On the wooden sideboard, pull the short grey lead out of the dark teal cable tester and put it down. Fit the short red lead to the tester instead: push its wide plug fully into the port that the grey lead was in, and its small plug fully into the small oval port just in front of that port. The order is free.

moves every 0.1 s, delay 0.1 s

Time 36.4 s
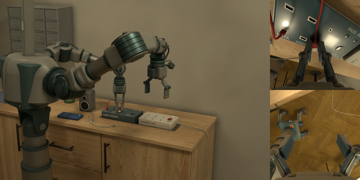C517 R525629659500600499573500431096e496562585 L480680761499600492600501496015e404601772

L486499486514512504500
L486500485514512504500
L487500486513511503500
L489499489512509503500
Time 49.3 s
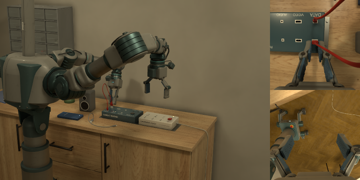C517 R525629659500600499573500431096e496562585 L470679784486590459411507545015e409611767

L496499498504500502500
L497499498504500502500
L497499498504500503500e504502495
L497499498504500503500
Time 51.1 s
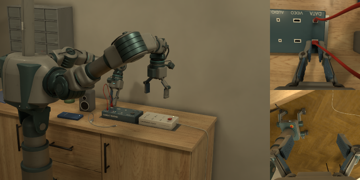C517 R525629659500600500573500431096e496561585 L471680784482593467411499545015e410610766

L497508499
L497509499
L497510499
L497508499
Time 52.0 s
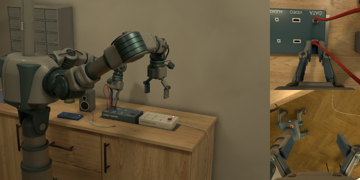C517 R525629659500600499573500431096e496561585 L471681784482593467411499545015e410611766

L497497499
hold
hold
hold
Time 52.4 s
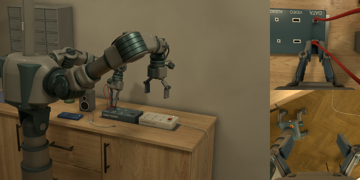C517 R525629659500600499573500431096e496562585 L471681784482593467411499545015e410610767

hold
L497497499500500500514
hold
hold
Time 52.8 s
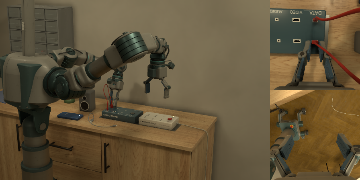C517 R525629659500600499573500431096e496562585 L471681784482593467411499545029e410610767

hold
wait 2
L498498499
L498493500
L499486502
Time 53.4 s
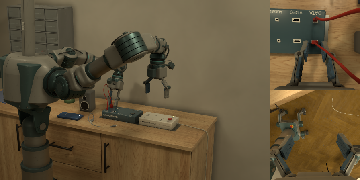C517 R525629659500600499573500431096e496562585 L471681784482593467411499545029e410610766

L501477505
L502470506500500500508
L501462505
L499456503500500500516
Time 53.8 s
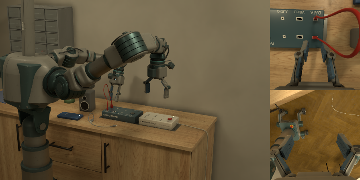C517 R525629659500600499573500431096e496562585 L472671786482593467411499545037e413607763

L497453501
L496454499500500500512
L496460498
L496468497500500500504
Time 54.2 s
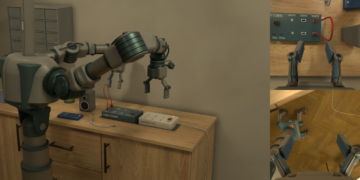C517 R525629659500600499573500431096e496562585 L473651788482593467411499545057e415600761

L496477497
L495485497
L495493497
hold
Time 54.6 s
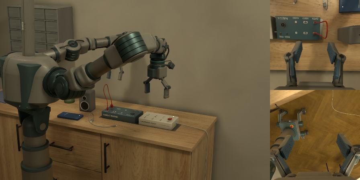C517 R525629659500600499573500431096e496562585 L473643787482593468411499545060e417598759

hold
hold
hold
hold
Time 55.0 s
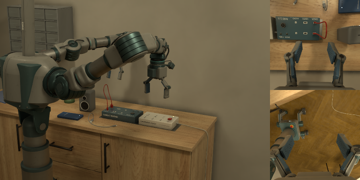C517 R525629659500600499573500431096e496562585 L473643788482593467411499545060e417598759

hold
hold
hold
hold
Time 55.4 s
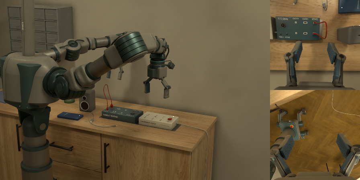C517 R525629659500600499573500431096e496562585 L473643788482593467411499545060e417598759

done
